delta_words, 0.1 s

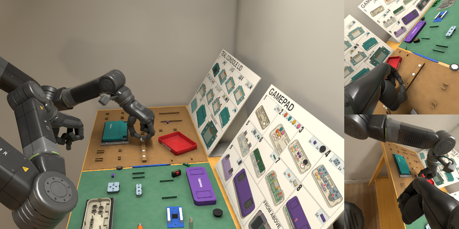R -321 472 826, 0 100 0, 58 0 81, 0, tips 21 44 80, 17 47 124, 6 43 74, -10 40 66, -22 38 60. L -106 509 938, -1 100 0, -96 -1 27, 0, tips 18 -35 107, 19 -54 109, 7 -45 64, -10 -43 57, -22 -42 52. Base. Camera 538, 0 41 91, 100 1 0

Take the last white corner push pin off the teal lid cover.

R right 0 tipaway 0t501501500i499501501m500500500r500500500l500500500 L right 7 down 9 near 11 tipaway 0t500494497i501506496m500500499r500500499l500500499 B500500500
